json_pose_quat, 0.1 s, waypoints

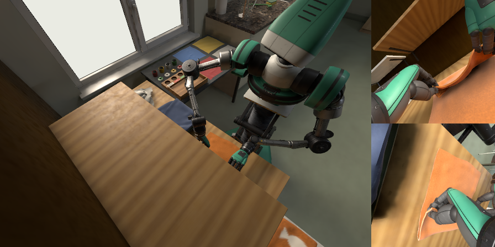R 533 -169 36, 68 -3 -73, -64 46 -62, 0, tips 15 41 124, 22 50 126, 3 52 125, -13 50 122, -28 51 110. L 518 36 41, 74 -4 -67, -67 3 -74, 0, tips 15 -42 124, 22 -52 126, 3 -48 125, -13 -50 122, -28 -52 109. Base. Camera 879 112 949, -41 -41 -81, -65 76 -6
{"right": {"position": [0.533, -0.169, 0.036], "rotation": [0.307, -0.480, 0.796, -0.202], "gripper": 0.000, "thumb": [0.015, 0.041, 0.124], "index": [0.022, 0.050, 0.126], "middle": [0.003, 0.052, 0.125], "ring": [-0.013, 0.050, 0.122], "little": [-0.028, 0.051, 0.110]}, "left": {"position": [0.518, 0.036, 0.041], "rotation": [0.279, -0.631, 0.661, -0.295], "gripper": 0.000, "thumb": [0.015, -0.042, 0.124], "index": [0.022, -0.052, 0.126], "middle": [0.003, -0.048, 0.125], "ring": [-0.013, -0.050, 0.122], "little": [-0.028, -0.052, 0.109]}, "base": [0.000, 0.000, 0.000]}

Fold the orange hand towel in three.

{"right": {"position": [0.533, -0.169, 0.037], "thumb": [0.016, 0.032, 0.123], "index": [0.022, 0.064, 0.126], "middle": [0.004, 0.067, 0.125], "ring": [-0.013, 0.071, 0.124], "little": [-0.030, 0.073, 0.111]}, "left": {"position": [0.519, 0.036, 0.043], "thumb": [0.015, -0.031, 0.124], "index": [0.021, -0.065, 0.126], "middle": [0.003, -0.069, 0.127], "ring": [-0.014, -0.070, 0.123], "little": [-0.029, -0.070, 0.110]}}
